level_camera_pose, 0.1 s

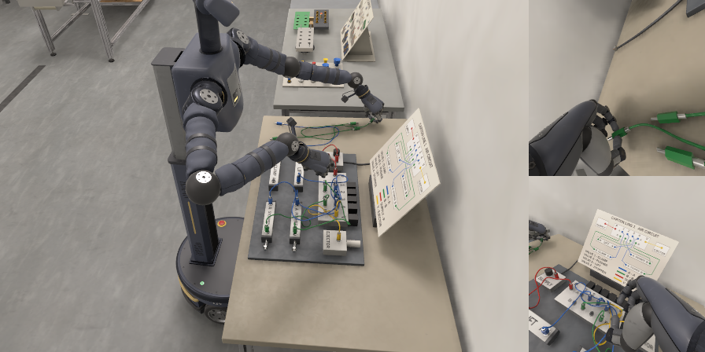R 139 1010 1172, 0 94 35, 100 0 0, 11, tips 17 28 106, 17 65 108, 6 43 74, -10 40 66, -21 39 60. L 469 1232 1773, 19 97 17, -68 1 73, 2, tips 17 -34 106, 19 -57 108, 6 -45 62, -10 -43 56, -22 -42 51. Base. Camera 1250, -3 66 75, 100 4 0
R535752543500594535600500500011t500500500i500500500m500500500r500500500l500500500 L617808693519597517432501573002t500500500i500500500m500500500r500500500l500500500 B500500500

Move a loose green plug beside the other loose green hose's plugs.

Ri499500500 L617810693519597517433501574000t502493497i501509494r500501500
